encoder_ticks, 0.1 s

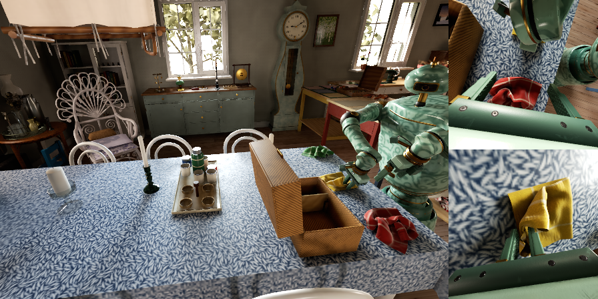R joints 109 -21 -109 62 134 -114 112, 481 95 29, 4 -34 -94, 12 -93 35, 20. L joints 98 74 -64 119 145 -105 -3, 458 275 197, 6 -42 -90, -99 -13 -1, 100. Torso joints 182. Base. Camera 1157 922 683, -6 -90 -44, -100 9 -3
3285,1809,805,2757,3573,754,3323,20,3166,2895,1324,3399,3698,855,2019,100,182,0,0,2048

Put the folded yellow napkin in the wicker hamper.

3291,1805,820,2750,3577,757,3318,20,3166,2894,1324,3399,3698,854,2020,100,182,0,0,2048
